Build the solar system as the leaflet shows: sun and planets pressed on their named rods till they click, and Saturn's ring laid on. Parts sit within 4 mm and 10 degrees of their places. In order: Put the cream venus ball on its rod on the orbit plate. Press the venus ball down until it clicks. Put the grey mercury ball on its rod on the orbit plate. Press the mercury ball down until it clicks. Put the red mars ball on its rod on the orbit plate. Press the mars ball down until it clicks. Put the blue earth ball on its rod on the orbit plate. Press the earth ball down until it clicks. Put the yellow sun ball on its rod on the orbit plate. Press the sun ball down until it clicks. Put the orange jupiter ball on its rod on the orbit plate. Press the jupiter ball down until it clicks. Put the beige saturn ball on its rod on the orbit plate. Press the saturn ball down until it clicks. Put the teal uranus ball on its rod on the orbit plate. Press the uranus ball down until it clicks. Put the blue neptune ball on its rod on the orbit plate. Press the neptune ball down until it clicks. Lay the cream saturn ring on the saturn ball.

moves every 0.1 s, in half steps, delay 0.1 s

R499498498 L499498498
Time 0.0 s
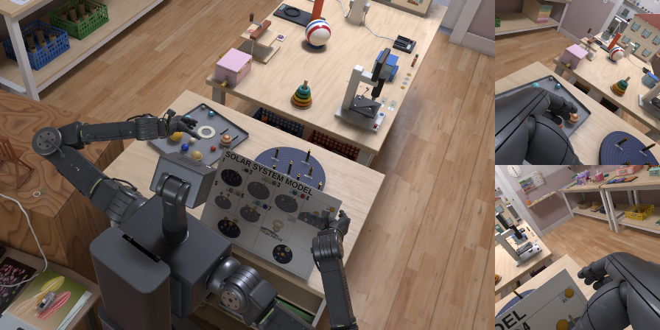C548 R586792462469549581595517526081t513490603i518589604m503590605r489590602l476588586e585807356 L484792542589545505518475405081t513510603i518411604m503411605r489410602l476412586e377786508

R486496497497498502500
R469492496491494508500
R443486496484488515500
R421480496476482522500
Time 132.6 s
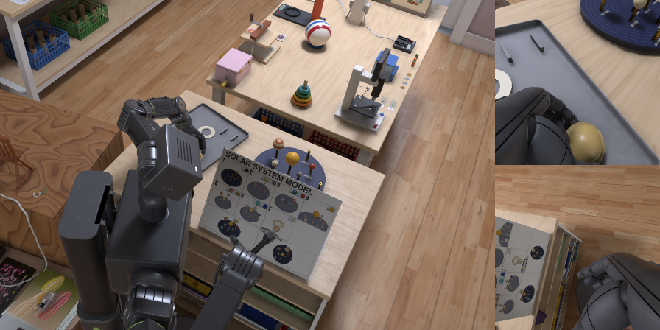C548 R520748397473547584553580472081t513490603i518589604m503590605r489590602l476588586e480723303 L483856574504569427424455453026t513489605i513437605m505463562r492467555l482467550e436779538

Lt500495500i500505500
Lt500497500i500503500
Lt501492499i501507498m500500498r500499498l500500498
Lt501489498i501510497m500500497r500500497
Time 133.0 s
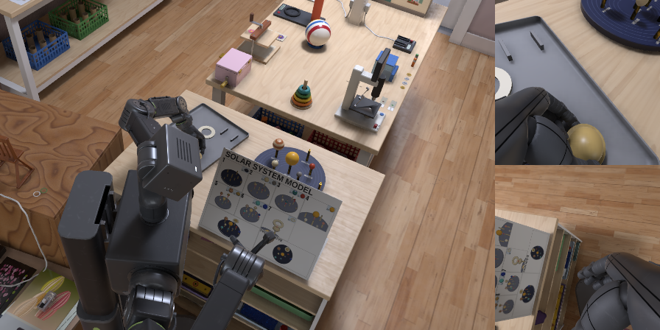C548 R520748397473547584553580472081t513490603i518589604m503590605r489590602l476588586e480723303 L483856574504568427424454454024t512488605i513439606m505463562r492467555l482467550e436779538

Ll501500498
Lt501488498i501512498m500500497r500500498l501500498
Lr500500498
L501496497t500487498m500500497r500500498l500500498
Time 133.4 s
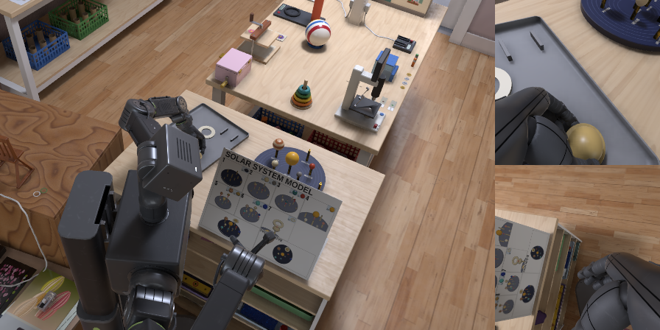C548 R520748397473547584553580472081t513490603i518589604m503590605r489590602l476588586e480723303 L483856574504568427424454454022t513486604i513440605m506463559r492466552l483467547e436779538

L501492497r500500498l500500498
L501482497t501487498i502513497m500500497r500500498
L499468498r500500498l500500498
L510446501
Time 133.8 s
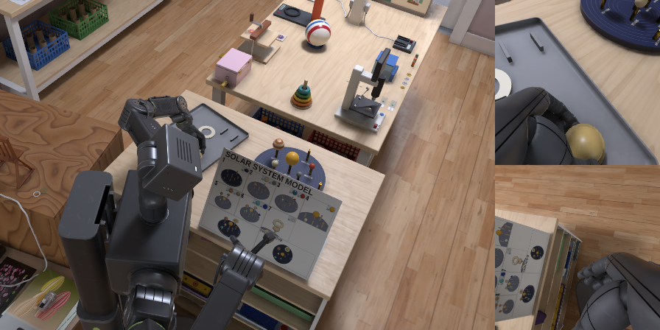C548 R520748397473547584553580472081t513490603i518589604m503590605r489590602l476588586e480723303 L483854574504568427424454453022t512486604i513440605m506463555r492467550l482467545e435777538

L528418503500498500500m500499498r500499499l500499499
L556404507500496500500
L585404510500492500500
L610416513500488500500i501512497m500500499r499499499l500499499
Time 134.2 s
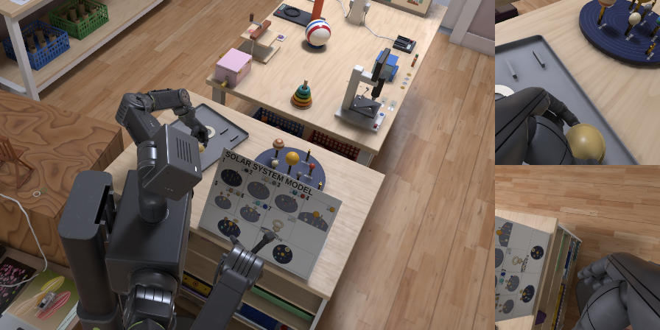C548 R519748397473547584553580472081t513490603i518589604m503590605r489590602l476588586e480723303 L490840575505569427425454452023t512486604i513440605m506462553r492466548l482466544e435770539

L627432516499482498500
L635448518501480497500
L639458518501480497500
L641464517501480497500r500499499
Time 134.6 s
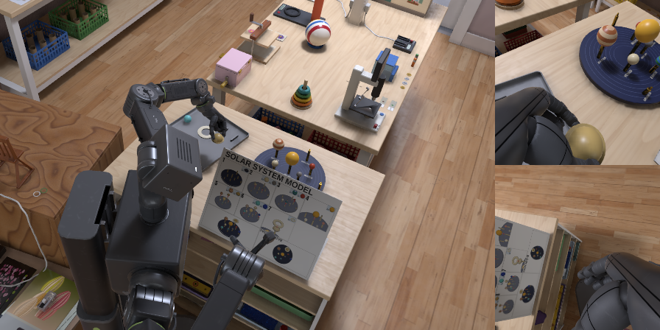C548 R520748397473547584553580472081t513490603i518589604m503590605r489590602l476588586e480723303 L509831578511569428429455446023t512486604i513440605m506462553r491465547l482465543e444766544

L643468513501482497500
L644470510502482499500
L645470507502482499500
L644472503502480499500
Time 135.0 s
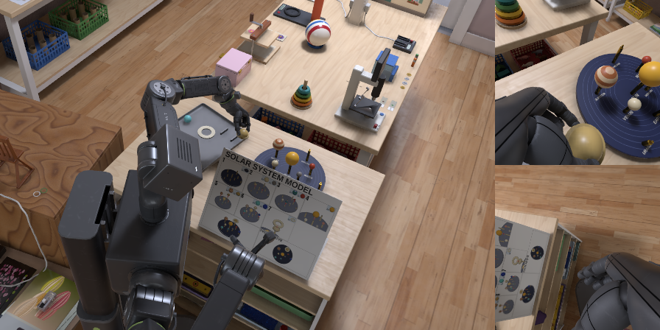C548 R520748397473547584553580472081t513490603i518589604m503590605r489590602l476588586e480723303 L532826580518568429435455439023t512486604i513440605m506462552r491464547l482465543e458765548

L645474500502478499500
L644476496503478498500
L645476493503476498500
L643480490503474498500
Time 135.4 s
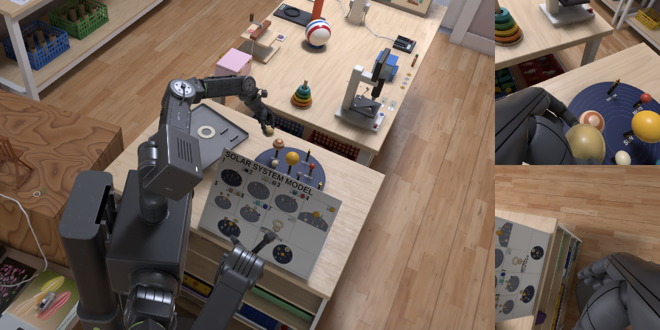C548 R520748397473547584553580472081t513490603i518589604m503590605r489590602l476588586e480723303 L556822580526569432442455432023t512486604i513440605m506462552r491464547l482465543e474765549

L644486489503470498500
L639500487503470498500
L630520488502476499500
L608540491502484499500
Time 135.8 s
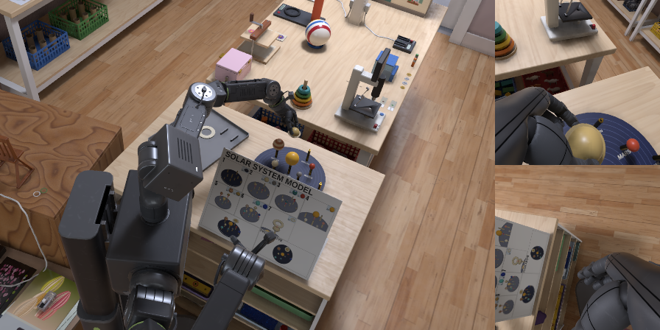C548 R520748397473547584553580472081t513490603i518589604m503590605r489590602l476588586e479723303 L579821579536569438453456424023t512486604i513440605m506462552r491464547l482465543e492767547

L577556494
L546562497
L519556500503496498500
L506540501
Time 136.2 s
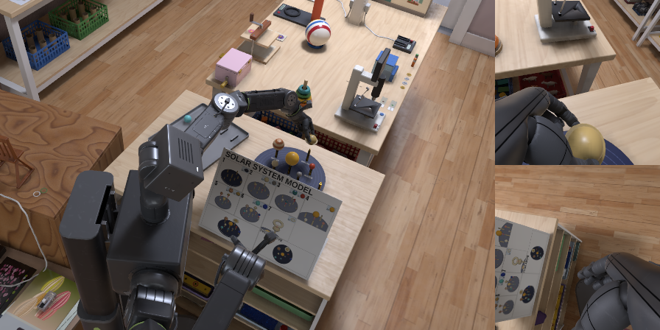C548 R520748397473547584553580472081t513490603i518589604m503590605r489590602l476588586e479723303 L592831578540569439456456422023t512486604i513440605m506462552r491464547l482465543e506773542

L499522498
hold
hold
hold
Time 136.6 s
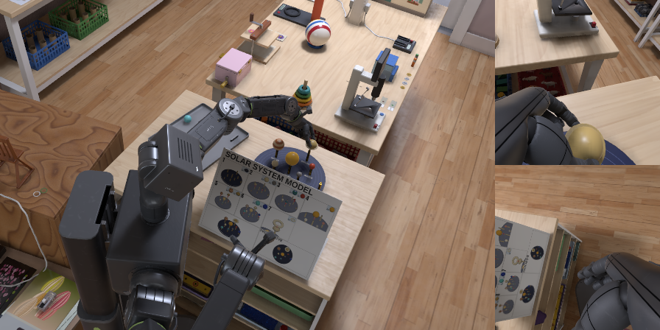C548 R520748397473547584553580472081t513490603i518589604m503590605r489590602l476588586e479723303 L593834578541569440457457421023t512486604i513440605m506462552r491464547l482465543e506774541

L497498499
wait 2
L496500498
L493502497
L493506497
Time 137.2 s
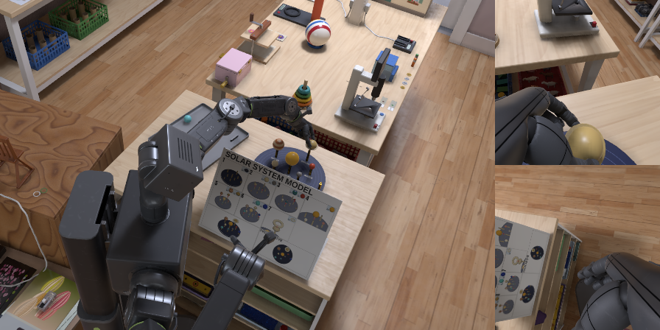C548 R520748397473547584553580472081t513490603i518589604m503590605r489590602l476588586e479723303 L592834578541569440457457421023t512486604i513440605m506462552r491464547l482465543e506774541

L494508499
L496510498
L499508498
Lt503487498
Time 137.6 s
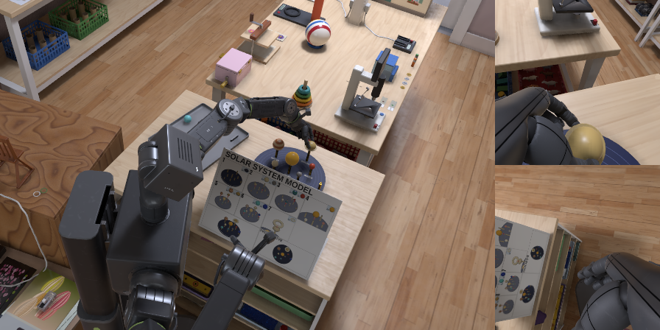C548 R520748397473547584553580472081t513490603i518589604m503590605r489590602l476588586e479723303 L592836578541569440457457421023t512486604i513440605m506462552r491464547l482465543e506775541

hold
hold
hold
hold
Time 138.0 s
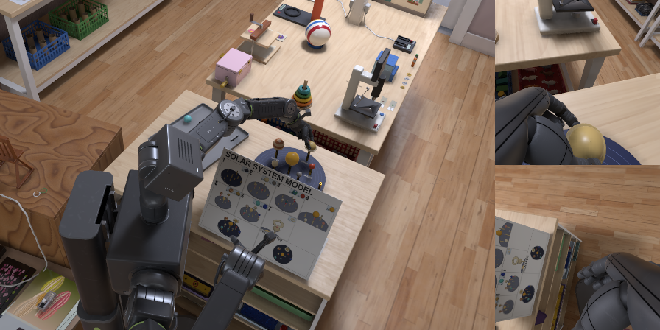C548 R520748397473547584553580472081t513490603i518589604m503590605r489590602l476588586e479723303 L592836578541569440457457421023t514487604i513441605m506462552r491464547l482465543e507775541

Lt500486498
L498496497
L495496496
hold
hold
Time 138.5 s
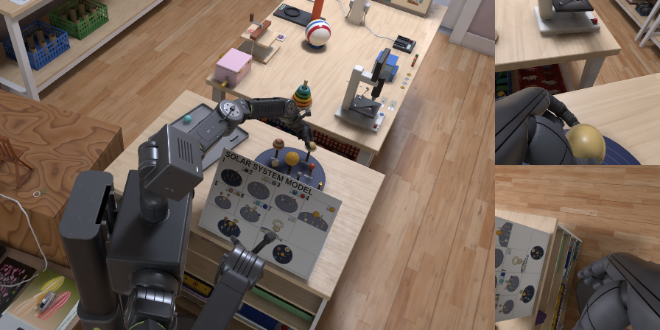C548 R520748397473547584553580472081t513490603i518589604m503590605r489590602l476588586e479723303 L592836578541569440457457421023t513486604i513440605m506462552r491464547l482465543e506775541

hold
hold
Lt500494499i500506499
Lt500501500i500501500
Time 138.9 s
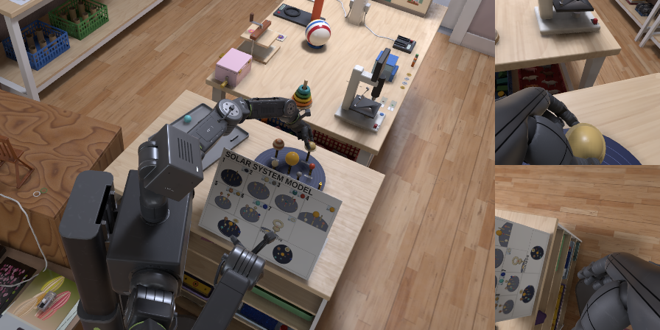C548 R520748397473547584553580472081t513490603i518589604m503590605r489590602l476588586e479723303 L592836578541569440457457421023t513486604i513440605m506462552r491464547l482465543e506775541

Li500499500
Lt500502500i500499500
Lt500502500i500498500
L499498498t500503500i500498500
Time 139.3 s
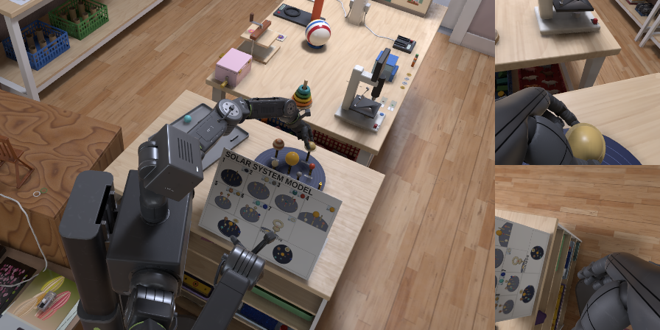C548 R520748397473547584553580472081t513490603i518589604m503590605r489590602l476588586e479723303 L592836578541569440457457421026t513488604i513437605m506462552r491464547l482465543e506775541

Lt500507500i500490500m500501504r500500502l500500501
Lt500510500i500487500m500500505r500501503l500502505
Lt500507500m500500505r500502506l500501504
Lm500500505r500501505l500501502
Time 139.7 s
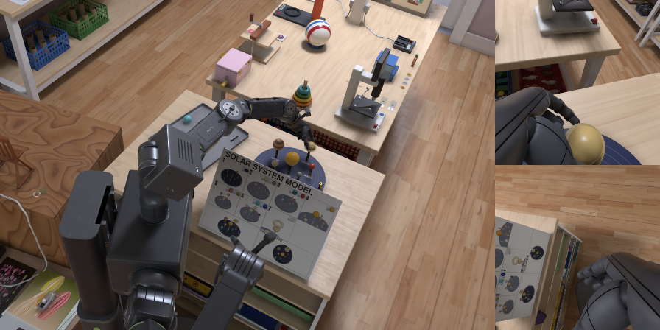C548 R520748397473547584553580472081t513490603i518589604m503590605r489590602l476588586e479723303 L592836578541569440457457421041t513497605i513425605m506463557r491466550l481467547e506775541

Lm500500504r500500502l501500501
Lm500501504r500500502l501500501
L498490497
L498478497r500500502l500500501
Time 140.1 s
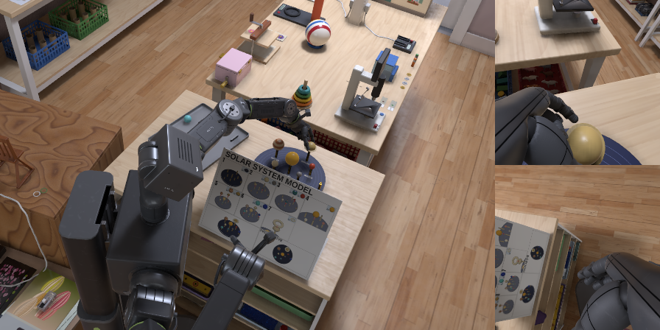C548 R520748397473547584553580472081t513490603i518589604m503590605r489590602l476588586e479723303 L592836578541569440457457421042t513498604i513424605m506464562r492466554l482467548e506775541

L499466498r500500502l500500501
L497460499l500500501
L497462499t500495500i500505500l500501502
L495470496502500499500
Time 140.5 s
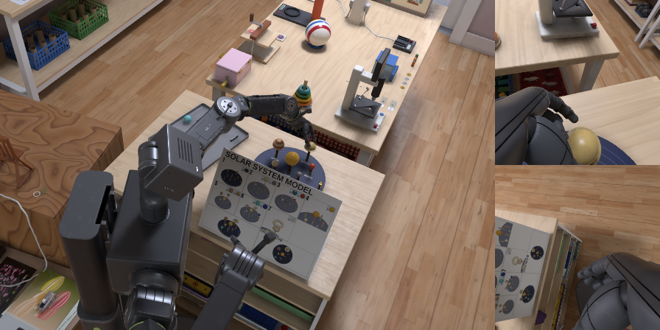C548 R520748397473547584553580472081t513490603i518589604m503590605r489590602l476588586e479723303 L592831578541569441457457421040t513497605i513425605m506464562r492466556l482467549e504773542

L495480496503500498500i500505500
L495486496505500497500t500496500i500505500
L498492497505500497500i500505500
L498494497507500496500t500497500i500505500
